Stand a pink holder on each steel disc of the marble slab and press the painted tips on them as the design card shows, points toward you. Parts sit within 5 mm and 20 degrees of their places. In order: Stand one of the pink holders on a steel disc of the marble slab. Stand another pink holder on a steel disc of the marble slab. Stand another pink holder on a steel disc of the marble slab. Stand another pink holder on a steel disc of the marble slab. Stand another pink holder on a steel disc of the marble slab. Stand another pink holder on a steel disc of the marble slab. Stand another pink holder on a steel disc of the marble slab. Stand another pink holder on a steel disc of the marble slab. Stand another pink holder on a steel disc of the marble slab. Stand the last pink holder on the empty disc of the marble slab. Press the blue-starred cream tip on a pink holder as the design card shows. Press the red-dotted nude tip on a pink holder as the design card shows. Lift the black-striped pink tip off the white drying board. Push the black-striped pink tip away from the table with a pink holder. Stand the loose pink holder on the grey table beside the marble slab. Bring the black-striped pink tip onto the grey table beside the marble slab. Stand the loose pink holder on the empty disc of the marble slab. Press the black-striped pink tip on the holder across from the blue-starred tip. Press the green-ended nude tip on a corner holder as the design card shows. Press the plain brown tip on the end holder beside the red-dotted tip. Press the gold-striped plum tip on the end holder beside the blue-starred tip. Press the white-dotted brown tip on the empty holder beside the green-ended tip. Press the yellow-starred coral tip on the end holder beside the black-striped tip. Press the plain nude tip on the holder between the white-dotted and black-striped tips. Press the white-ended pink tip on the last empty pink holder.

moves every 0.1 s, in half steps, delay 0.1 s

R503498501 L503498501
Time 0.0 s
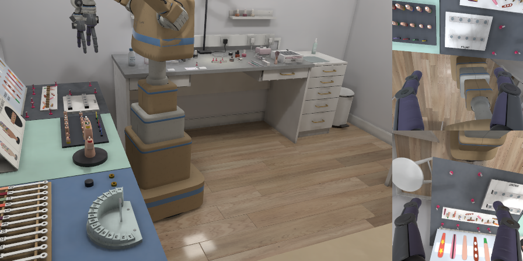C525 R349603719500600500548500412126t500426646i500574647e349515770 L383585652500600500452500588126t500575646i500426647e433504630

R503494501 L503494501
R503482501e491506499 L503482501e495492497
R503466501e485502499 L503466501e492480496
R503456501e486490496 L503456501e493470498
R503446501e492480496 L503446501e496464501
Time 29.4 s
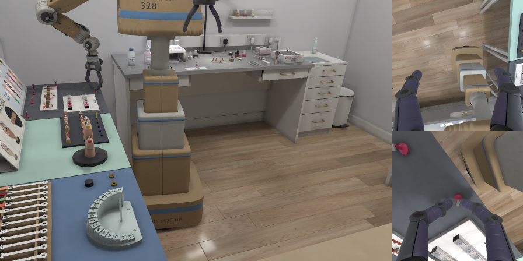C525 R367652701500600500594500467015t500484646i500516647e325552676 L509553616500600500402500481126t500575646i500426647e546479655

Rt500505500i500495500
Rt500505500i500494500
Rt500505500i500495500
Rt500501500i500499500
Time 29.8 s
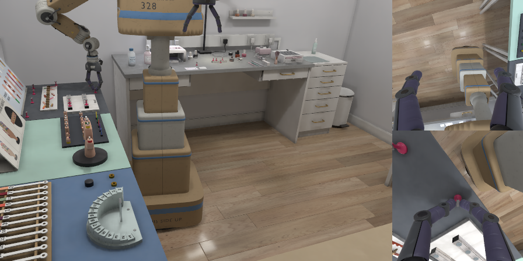C525 R367652701500600500594500467004t500490647i500510648e325552676 L509553617500600500402500481126t500575646i500426647e546479655

Rt500503498i500494497
Rt500506496i500489494
R500496500t500509495i500486493
R502484489500506500500i500488494
R505470471500516500500t500508497
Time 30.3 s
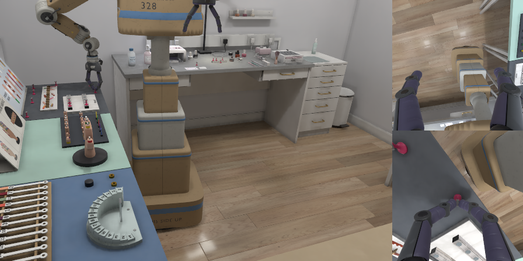C525 R367652701500600500594500467001t500491645i500508646e325552676 L509553617500600500402500481126t500575646i500426647e546479655

R507470439500530500500
R509474408500544500500
R510476393500550500500
R510476391500552500500
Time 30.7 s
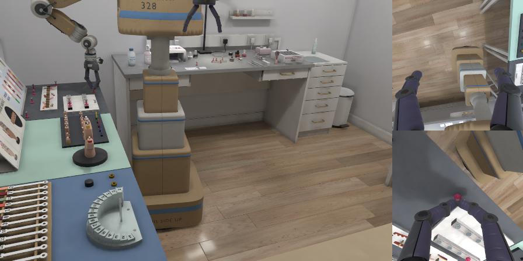C525 R368647688500600500586500448001t500491646i500508646e322543671 L509553617500600500402500481126t500575646i500426647e546479655

R506478392500552500500
R504480393503552501500
R505484395503552501500
R505490408503546501500
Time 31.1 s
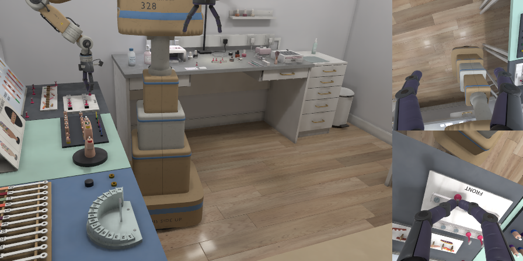C525 R370643664501600499560499420001t500491646i500508646e323538662 L509553616500600500402500481126t500575646i500426647e546478655

R506498430501534502500
R504504456501522502500e516508471
R504504480e512504479
R503500495500504500500
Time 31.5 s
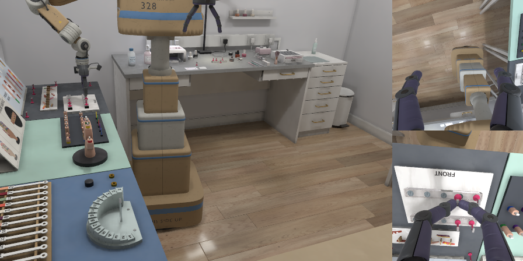C525 R370642649500600500538500407001t500491646i500508646e326539655 L509553616500600500402500481126t500575646i500426647e546478655

hold
hold
R501504502
R499512503
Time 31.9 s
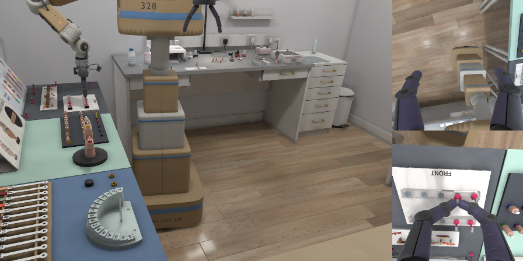C525 R371643648500600500536500407001t500491646i500508646e326539654 L509553617500600500402500481126t500575646i500426647e546478655

R499512503
R501506502t500506498i500492497
R501502502t500502499i500497499
Rt500499500i500501500
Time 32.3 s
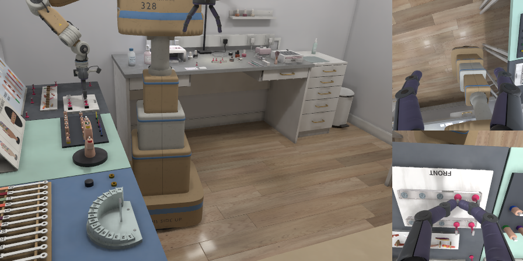C525 R370645648500600500536500407001t500491646i500508646e327540654 L509553616500600500402500481126t500575646i500426647e546478655

Rt500497500i500503500
Rt500495500i500505500
hold
Rt500497500
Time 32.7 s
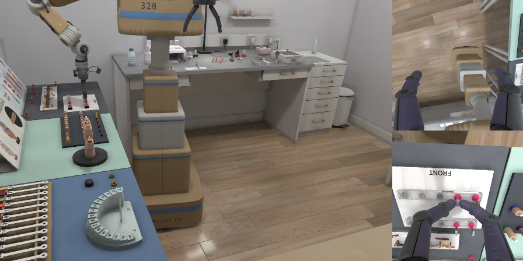C525 R370646648500600500536500407006t500488646i500511646e327540654 L509553616500600500402500481126t500575646i500426647e546478655

Rt500498500i500502500
R501492502
R497472503500496500500i500501500
R486454503500490500500
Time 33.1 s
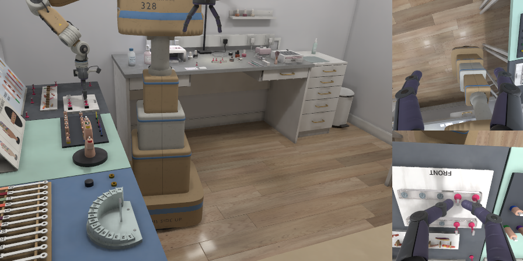C525 R370645648500600500536500407013t500484646i500515646e327540654 L509553616500600500402500481126t500575646i500426647e546478655

R445466506498470501500
R402490510500450500500
R381504510500440500500
R377506510500436500500
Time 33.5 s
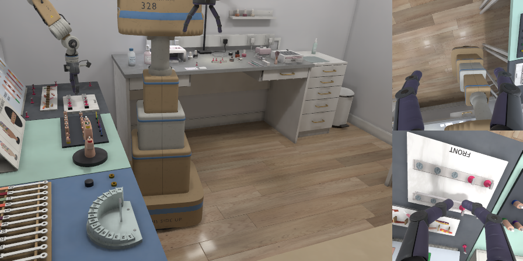C525 R355640649500600500559500420014t500484646i500515646e321531662 L509553617500600500402500481126t500575646i500426647e546478655

R381506510500436500500
R379506511500436500500
R379508509498436501500
R379510509498436501500
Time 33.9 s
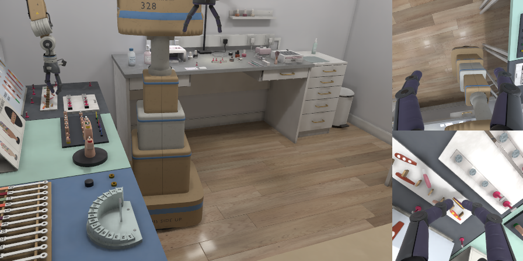C525 R329642651500600500589500455014t500484646i500515646e318522671 L509553616500600500402500481126t500575646i500426647e546479655

R387512510498438501500
R398514509498444501500
R424516507499458503500
R451514506501472502500
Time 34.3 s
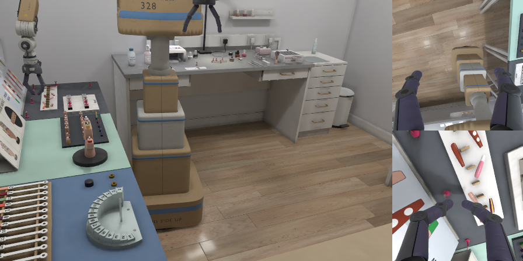C525 R306646652501600500600499496014t500484646i500515646e317522672 L509553616500600500402500481126t500575646i500426647e546479655

R480508504
R493500504499496503500
hold
hold
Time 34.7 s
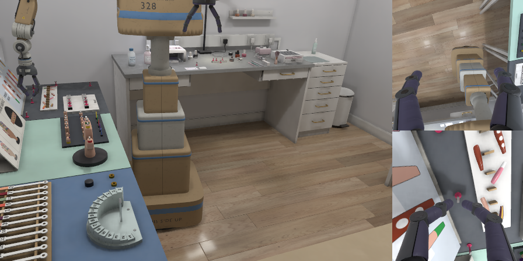C525 R301648653500600500600500505014t500484646i500515646e318525670 L509553616500600500402500481126t500575646i500426647e546479655

R503512501500496500500
R502524499500492500500
R502520499500494500500
R503510501t500505500i500496500
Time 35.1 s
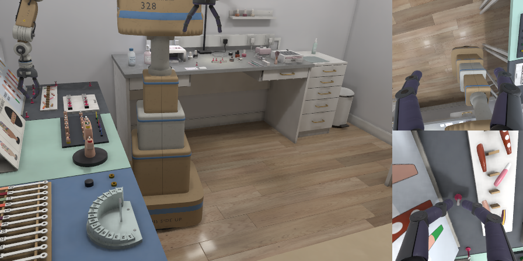C525 R302651653500600500600500508014t500484646i500515646e319528669 L509553616500600500402500481126t500575646i500426647e546479655

hold
Ri500496500
Rt500505500i500496500
Ri500496500
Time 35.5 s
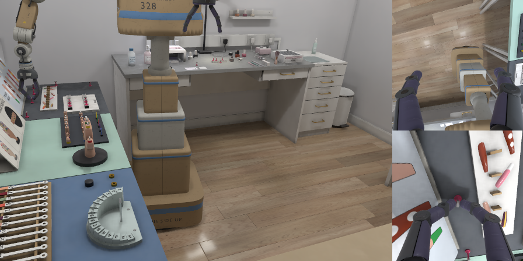C525 R302652653500600500600500509005t500489646i500511646e319529668 L509553617500600500402500481126t500575646i500426647e546479655

Rt500502500i500498500
Rt500502499i500495498
R503498501t500505497i500490495
R504496501t500508496i500487494
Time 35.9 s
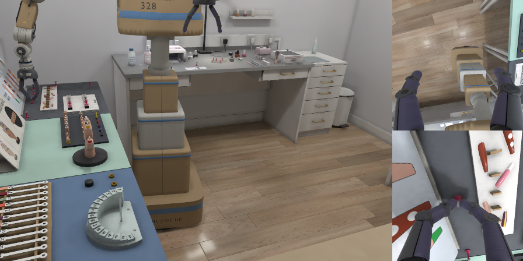C525 R302652653500600500600500508003t500491646i500510647e319529668 L509553616500600500402500481126t500575646i500426647e546479655

R515482501500510500500
R532466500500524500500
R559462499500546500500
R585468497500564500500
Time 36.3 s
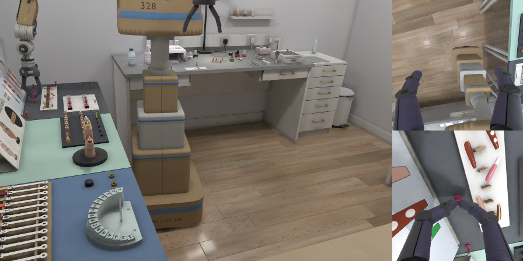C525 R306648652500600500600500496001t500491646i500509646e318526670 L509553616500600500402500481126t500575646i500426647e546479655

R600472496500574500500
R602476495500578500500
R601480498499578498500
R601484498499576498500
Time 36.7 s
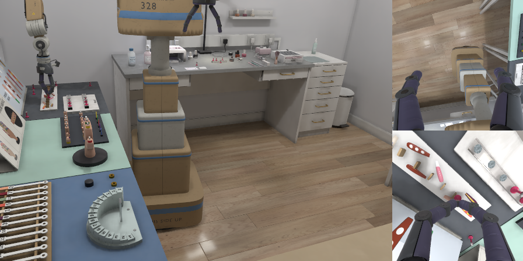C525 R326643651499600500584501445001t500491646i500509646e317521672 L509553616500600500402500481126t500575646i500426647e546479655

R598488497499574498500
R583494497500566500500
R563502498502550499500
R544508500501534497500
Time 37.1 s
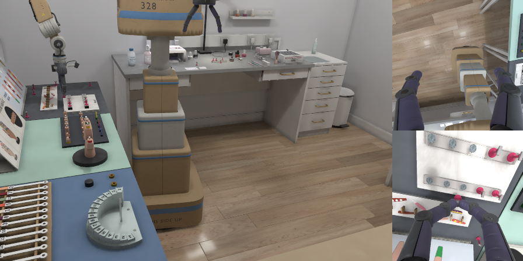C525 R346641650500600500546500411001t500491646i500509646e318525669 L509553616500600500402500481126t500575646i500426647e546479655

R522504501499516498500
R508500504
hold
hold
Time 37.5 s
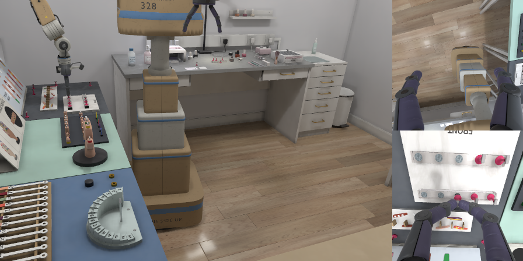C525 R349643650500600500536500407001t500491646i500509646e319528666 L509553617500600500402500481126t500575646i500426647e546478655

R503504501
R501512502
R501512502
R501506502t500506497i500492497
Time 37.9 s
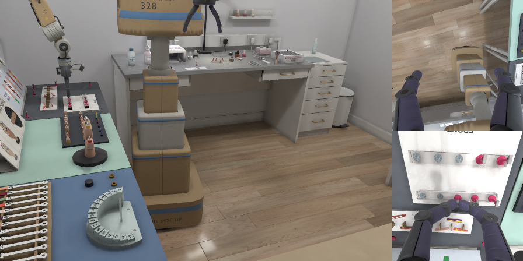C525 R349645650500600500536500407001t500491646i500509646e320529666 L509553616500600500402500481126t500575646i500426647e546479655

R501500504t500502499i500497499
R501498504t500499500i500501500
Rt500497500i500503500
Rt500495500i500505500
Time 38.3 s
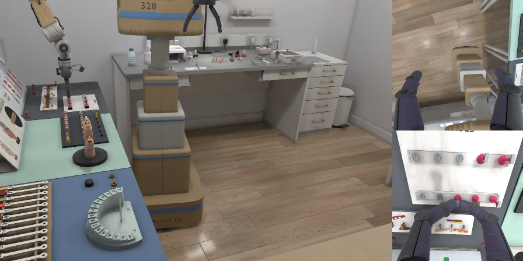C525 R349645650500600500536500407003t500490646i500510646e320530666 L509553617500600500402500481126t500575646i500426647e546479655

Ri500504500
Rt500497500
Rt500498500
R501494502i500501500
R499472503
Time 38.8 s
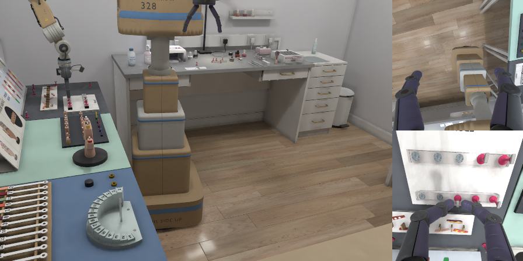C525 R349645650500600500536500407012t500485646i500514646e320530665 L509553616500600500402500481126t500575646i500426647e546479655

R490454508500496500500
R453466531501486502500i500501501
R418492551500478500500
R398504560500472500500t500499500
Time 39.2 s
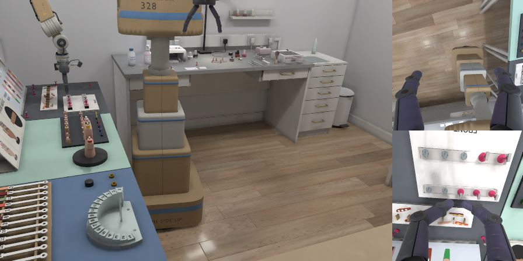C525 R345639652500600500541500409013t500485646i500515646e318523670 L509553616500600500402500481126t500575646i500426647e546478655

R392506562500470500500
R394506561498470501500
R394508561498470501500
R396508562500472500500
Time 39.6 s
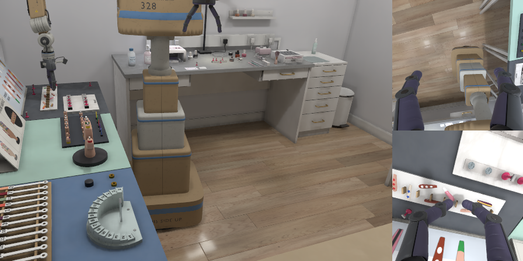C525 R323641665500600500559500419015t500484646i500515647e317516675 L509553617500600500402500481126t500575646i500426647e546479655

R398510560500472500500
R400512559498472501500
R412514553498476501500
R437516538499482503500
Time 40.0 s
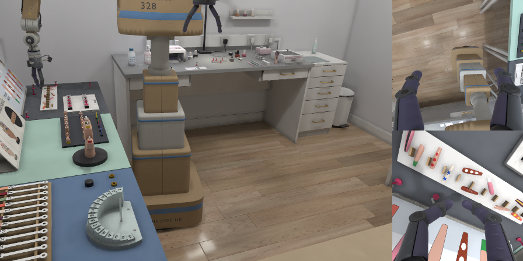C525 R300644678501600500575499434015t500484646i500515647e317520675 L509553616500600500402500481126t500575646i500426647e546479655

R460516526501488502500
R483508512
R496500506
hold
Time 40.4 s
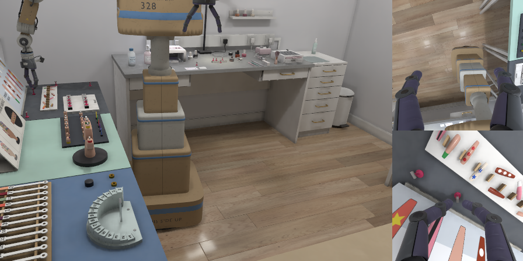C525 R291648683501600500581500441015t500484646i500515647e318528674 L509553616500600500402500481126t500575646i500426647e546479655

hold
R501510502498494501500
R503524501498490501500
R503522501500492500500
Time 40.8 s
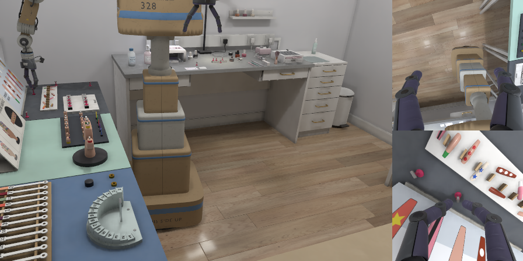C525 R290649683500600500582500442015t500484646i500515647e318529674 L509553617500600500402500481126t500575646i500426647e546479655

R500510500t500504501i500494500
R501502502
Rt500505500i500494499
Rt500506500i500494500
